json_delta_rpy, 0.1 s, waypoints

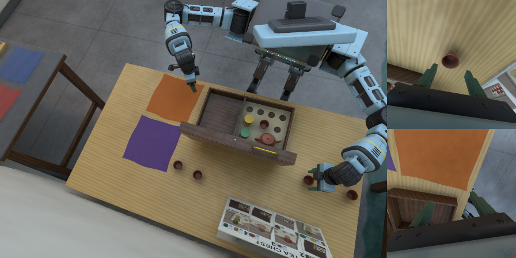R 438 -331 136, -5 7 -100, -82 -58 0, 87. L 618 371 76, 10 -26 -96, 94 35 0, 66. Base. Camera 962 108 1222, -25 -27 -93, -49 86 -11

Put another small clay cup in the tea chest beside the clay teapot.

{"right": {"position": {"x": 0.1, "y": 0.7, "z": -0.1}}, "left": {"position": {"x": -4.3, "y": -2.5, "z": -20.0}}, "base": {"forward": 0.5, "left": 0.0, "turn_left": 0.0}}
